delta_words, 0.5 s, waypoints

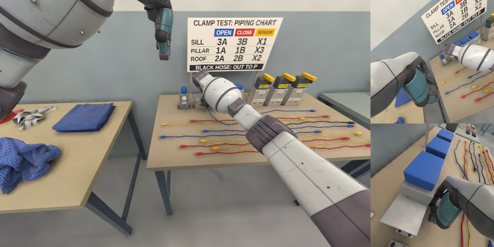R 154 498 781, -22 95 23, 98 21 5, 0, tips 22 43 133, 27 70 137, 9 56 79. L -58 100 425, 0 100 0, 7 0 -100, 13, tips 24 -34 133, 26 -81 135, 8 -55 93. Base. Head -4 40. Camera 530, 0 64 77, 100 0 0

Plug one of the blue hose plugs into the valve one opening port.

R right 3 up 22 near 18 ccw 3 tipright 1 open 9t501493500i499509499m500500503 L down 1 away 2 tipaway 0 close 1t500501500i500501500m500500500 B500500500
